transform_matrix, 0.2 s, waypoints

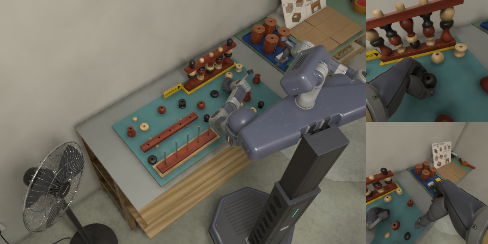R 500 -284 328, 28 29 -91, 71 -71 0, 72, tips 15 -12 123, 15 106 124, 6 43 74, -10 40 66, -22 39 60. L 618 -107 43, 17 -37 -91, -91 -42 0, 26, tips 15 -17 124, 15 -74 125, 6 -43 71, -10 -40 63, -21 -39 57. Base. Camera -514 718 1650, 52 -24 -82, -40 -92 1
right matrix: 0.647 0.708 0.282 0.500 0.647 -0.706 0.289 -0.284 0.404 -0.004 -0.915 0.328; gripper: 0.072; thumb: 0.015 -0.012 0.123; index: 0.015 0.106 0.124; middle: 0.006 0.043 0.074; ring: -0.010 0.040 0.066; little: -0.022 0.039 0.060
left matrix: 0.380 -0.909 0.170 0.618 -0.829 -0.416 -0.374 -0.107 0.411 0.002 -0.912 0.043; gripper: 0.026; thumb: 0.015 -0.017 0.124; index: 0.015 -0.074 0.125; middle: 0.006 -0.043 0.071; ring: -0.010 -0.040 0.063; little: -0.021 -0.039 0.057
base: 0.000 0.000 0.000

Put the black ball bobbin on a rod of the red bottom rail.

right matrix: 0.641 0.713 0.282 0.500 0.651 -0.701 0.292 -0.283 0.406 -0.003 -0.914 0.328; gripper: 0.071; index: 0.016 0.106 0.124; middle: 0.006 0.043 0.075; little: -0.021 0.039 0.060
left matrix: 0.381 -0.909 0.169 0.615 -0.828 -0.416 -0.374 -0.101 0.411 0.002 -0.912 0.067; gripper: 0.012; thumb: 0.016 -0.031 0.123; index: 0.016 -0.061 0.123; middle: 0.006 -0.043 0.069; ring: -0.010 -0.040 0.061; little: -0.020 -0.040 0.055
